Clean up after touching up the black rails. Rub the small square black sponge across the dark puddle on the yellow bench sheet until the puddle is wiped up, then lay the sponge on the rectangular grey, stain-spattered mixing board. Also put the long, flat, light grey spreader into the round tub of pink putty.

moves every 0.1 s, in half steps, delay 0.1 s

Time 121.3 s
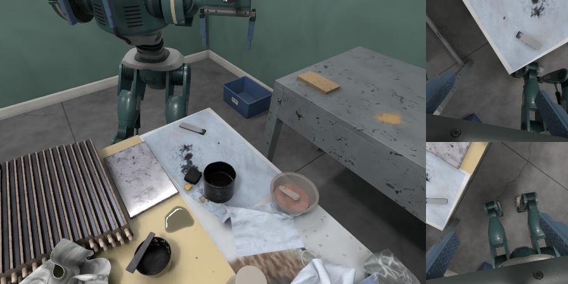C545 R417552414500600500402500520110e348509439 L509565408500600500402500518110e546526471

hold
L501502498
L503506495499500502500
L504512486496498505500
L507520479492498507500e507518503
L509530471490498508500e507522503
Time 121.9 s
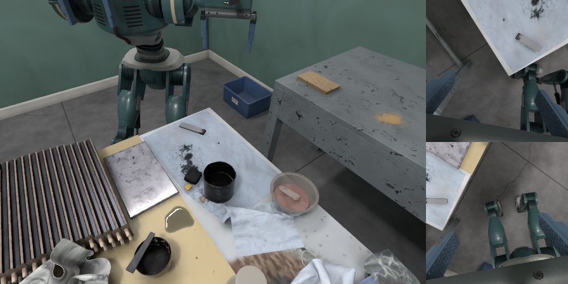C545 R417552414500600500402500520110e348509439 L509566406499600498402499517110e547528471

L509536462487496509500
L510544454484498510500
L508550449483500512500e511544494
L502556444482500511500e510550487
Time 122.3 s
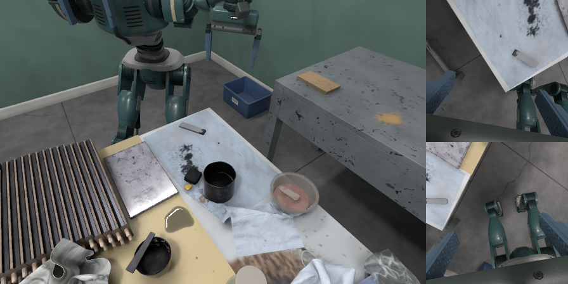C545 R417552414500600500402500520110e348510439 L512574398491599489402493516110e549534471

L495560438480502511500e508550484
L490562436479504508500e503544479
L484560435480508506500e501542474
L476558436479510503500e499540469
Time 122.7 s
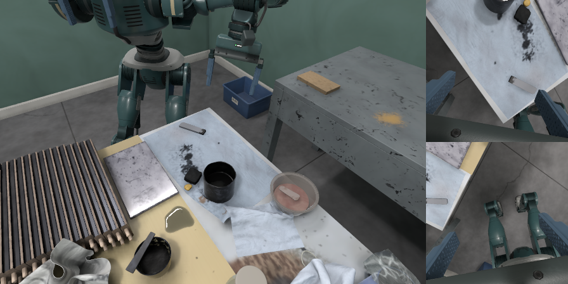C545 R417552414500600500402500520110e348509439 L511588385483595475403488519110e550545467

L468554439479512503500e497536468
L462550443479514502500e493534468
L462542448478514499500e493530468
L460536453481516498500e493526468
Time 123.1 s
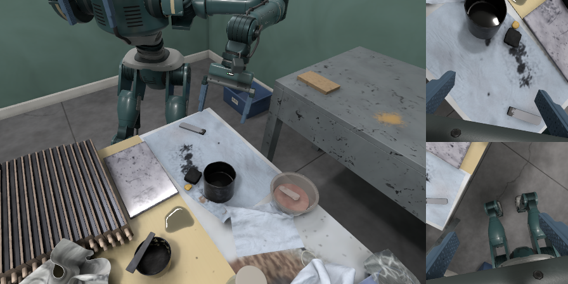C545 R417552414500600500402500520110e348509439 L505599373478591464405489529110e549554460

L461530460484516497500e492518470
L465522466484514497500e493506472
L470516473486510496500e493504477
L478512481490508498500e495500482
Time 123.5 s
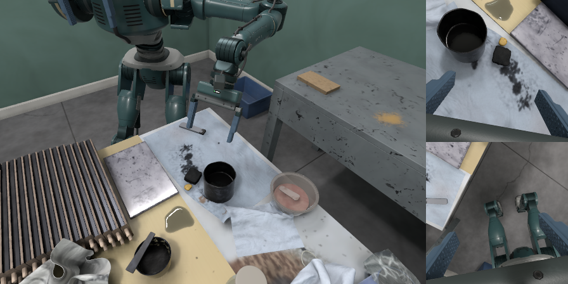C545 R417552414500600500402500520110e348509439 L495607362475585454410496543110e547558453

L485508489494506499500
L495504496
hold
L500500500
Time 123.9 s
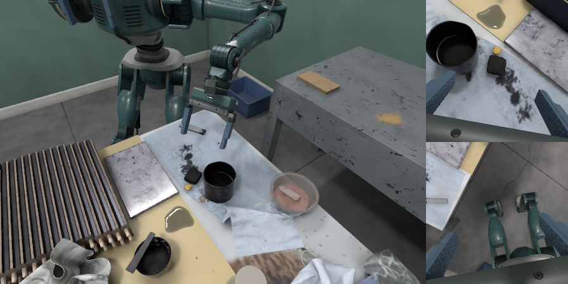C545 R417552414500600500402500520110e348509439 L492609359474583450412500547110e546558451

hold
hold
L496510494500500500486
L494522489500500500472
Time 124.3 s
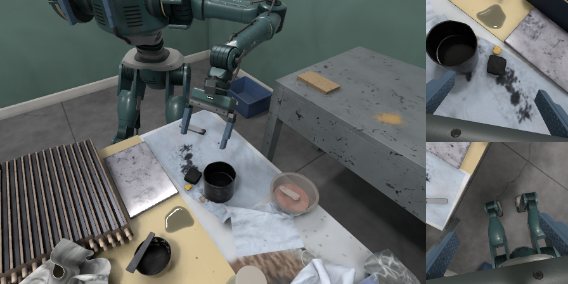C545 R417552414500600500402500520110e348509439 L492609359474583450412500547110e546558451

L493526486
L491524485500500500470
L491524485
L491524485
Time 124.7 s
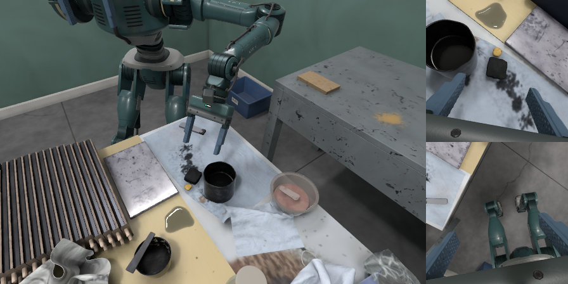C545 R417552414500600500402500520110e348509439 L490614356474583450412500547080e544560448

L493524486
L493524486500500500484
L492530483
L489534482
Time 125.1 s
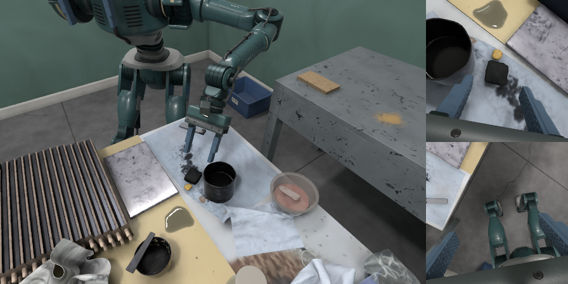C545 R417552414500600500402500520110e348509439 L489619353474583451412500547059e542562444

L488536479
L489538477
L489538480
L491532481
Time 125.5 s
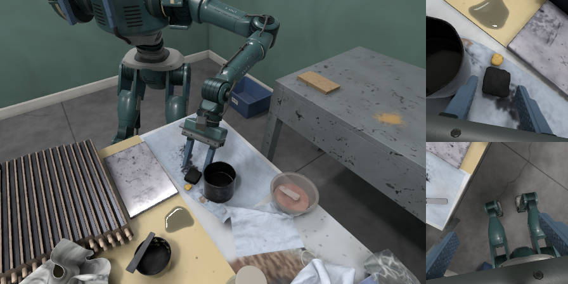C545 R417552414500600500402500520110e348509439 L486626349474583451412500547052e539566439

L494518489
hold
hold
hold
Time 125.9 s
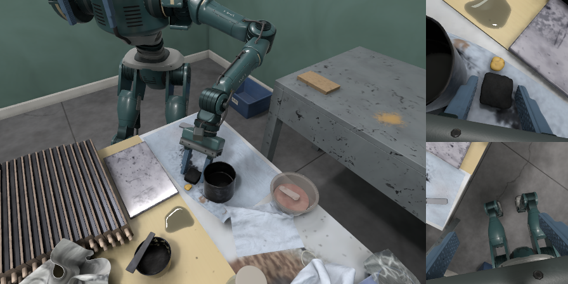C545 R417552414500600500402500520110e348509439 L485632346474583451412500547052e537569437

L500500500500500500472
hold
hold
hold
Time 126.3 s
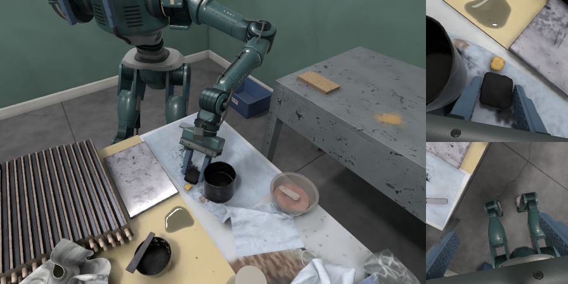C545 R417552414500600500402500520110e348509439 L485632346474583451412500547039e537569437

hold
hold
L498490499500494500500
L491470500500482500500
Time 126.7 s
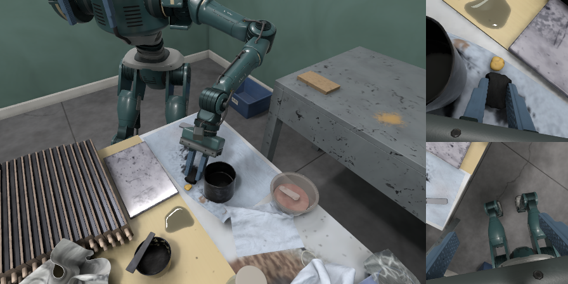C545 R417552414500600500402500520110e348509439 L485632346474583451412500547025e537569437

L486460496501474498500
L487460490501468498500
L490470484500466500500
L494482480499466502500
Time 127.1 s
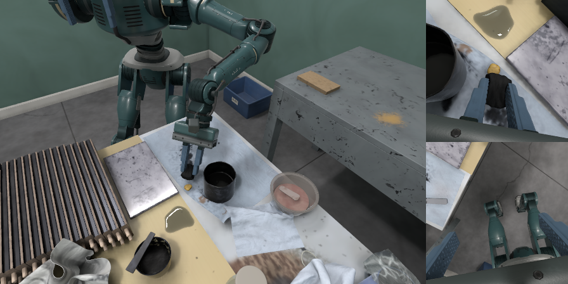C545 R417552414500600500402500520110e348509439 L482624345484583447405500530024e536568435

L500494476500466500500
L502500472500466500500
L501502470500466500500
L501504470500466500500e467504467
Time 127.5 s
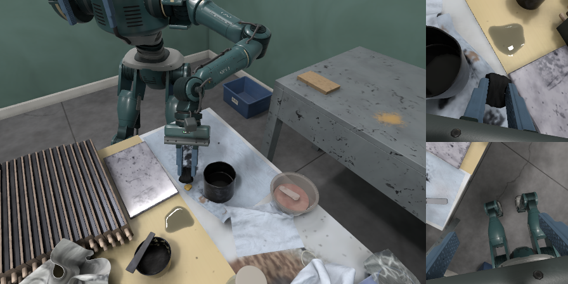C545 R417552414500600500402500520110e348509439 L482622341496583444400500508024e531569429

L501504470500466500500
L503504470500466500500
L503504469500466500500
L502504468500466500500
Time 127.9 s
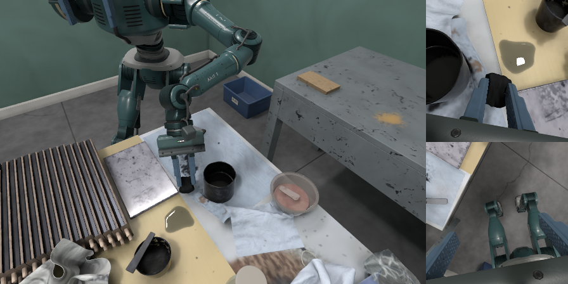C545 R417552414500600500402500520110e348509439 L482623333512583445402500478024e523571422

L501504470500466500500
L503504469500466500500
L503504470500468500500
L502504472500470500500
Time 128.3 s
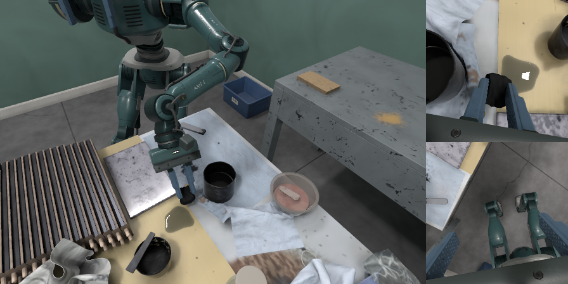C545 R417552414500600500402500520110e348509439 L483624326526583451412500453024e512573415

L500502480500478500500
L500500491
L501500498500498500500
L500500500
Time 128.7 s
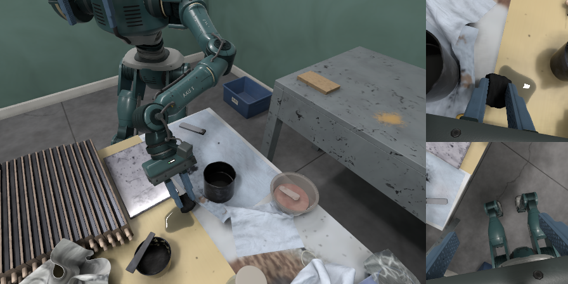C545 R417552414500600500402500520110e348509439 L483624322533583455420500440024e504573411

hold
L498508499
L500524500
L500534500
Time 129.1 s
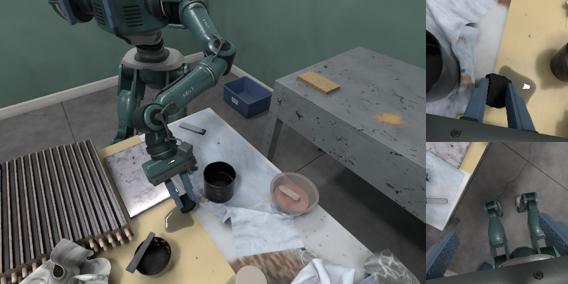C545 R417552414500600500402500520110e348509439 L483625322533583456420500440024e503573411

L500532500
L500520500
hold
L486504496
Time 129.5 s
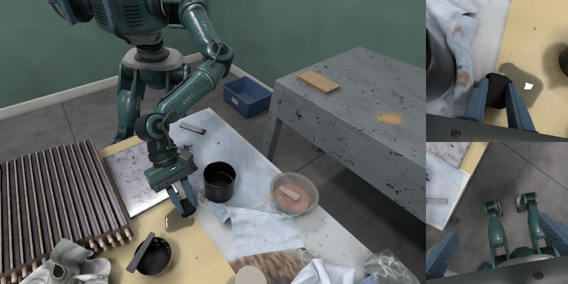C545 R417552414500600500402500520110e348509439 L483631322533583455420500440025e502576411

L460504486
L441502480e442494478
L434500476e433490478
L451500473
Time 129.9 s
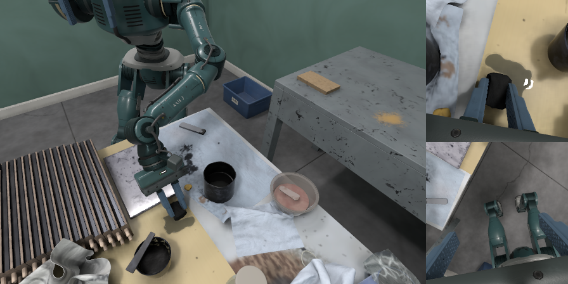C545 R417552414500600500402500520110e348509439 L476631319534583456420500440025e495575408

L480500467
L517500477
L548500500
L567502517
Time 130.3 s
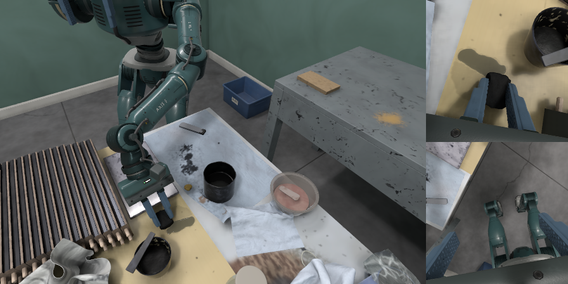C545 R417552414500600500402500520110e348509439 L471631314534583456420500440025e484574406

L571502524
L557502511
L535502485
L498502471500504500500
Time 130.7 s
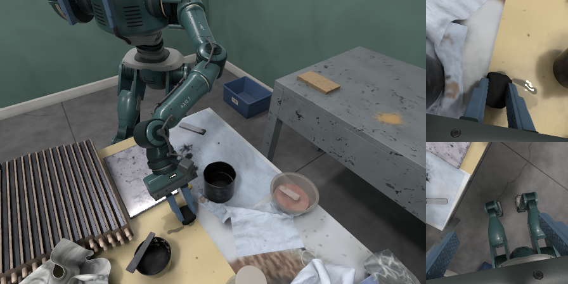C545 R417552414500600500402500520110e348509439 L484631317533583455420500440025e498575409

L461500471500512500500
L437500473500512500500
L430500475
L443498480498502499500
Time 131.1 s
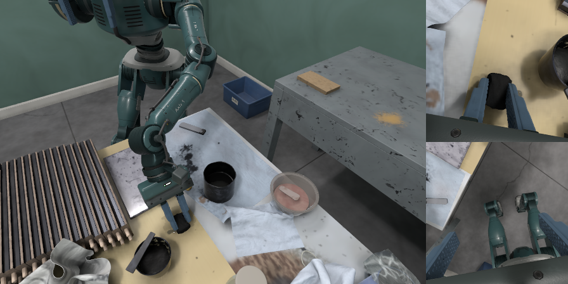C545 R417552414500600500402500520110e348509439 L479631311531583454417500445025e488574406

L469496490
L489484499
L496464509
L487454529e556484502
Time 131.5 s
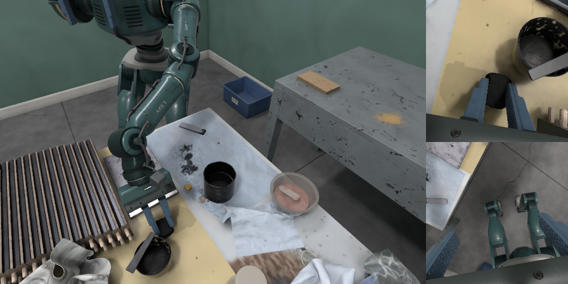C545 R417552414500600500402500520110e348509439 L471630309531583453416500445024e479573405

L471460553
L465472563
L467484557503500499500
L478492538
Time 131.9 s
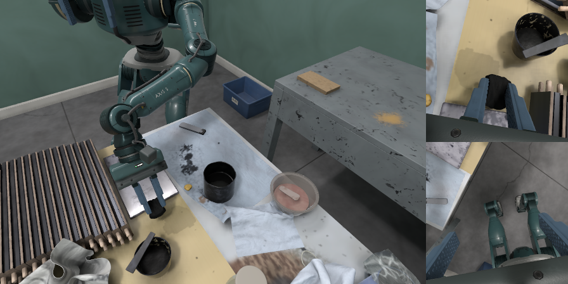C545 R417552414500600500402500520110e348509439 L465621318530583452416499446024e491571406

L490498517
hold
hold
L492504516
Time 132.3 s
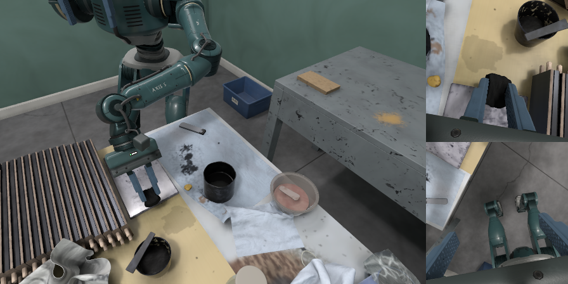C545 R417552414500600500402500520110e348509439 L462620323531583453416500445024e494571407

L483506536
L478508554
L474510561
L479518550
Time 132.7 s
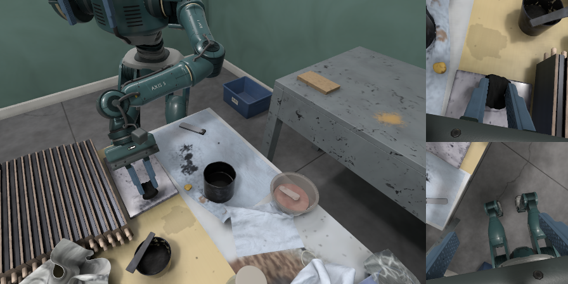C545 R417552414500600500402500520110e348509439 L459621330530583453416500446024e497573408

L488526532
L492534518
L495532506
L497518501
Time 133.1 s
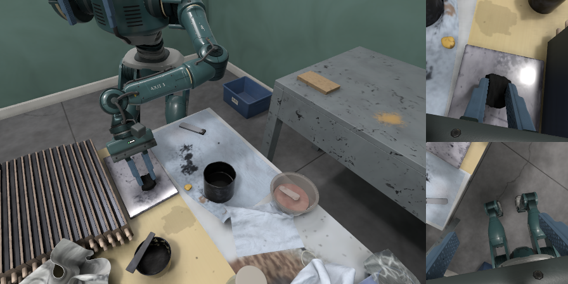C545 R417552414500600500402500520110e348509439 L455626339531583453416500445024e499577410

hold
hold
L500502500500500500528
hold
